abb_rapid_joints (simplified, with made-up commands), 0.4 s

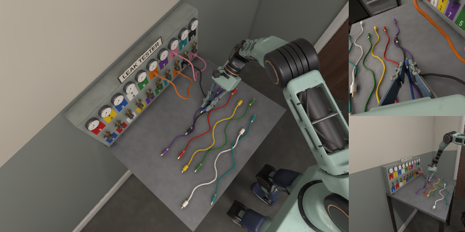R joints 24 67 -15 79 -125 -73 29, 533 -120 31, 8 69 -72, 99 -11 0, 14. Torso joints 405. Base. Camera 319 224 938, 30 -21 -93, -75 -65 -10
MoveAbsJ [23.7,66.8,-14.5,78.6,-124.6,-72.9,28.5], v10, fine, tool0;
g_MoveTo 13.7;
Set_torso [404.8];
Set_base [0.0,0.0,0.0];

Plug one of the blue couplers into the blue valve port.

MoveAbsJ [23.2,65.1,-14.7,79.8,-124.7,-73.2,28.9], v40, fine, tool0;
g_MoveTo 0.5;
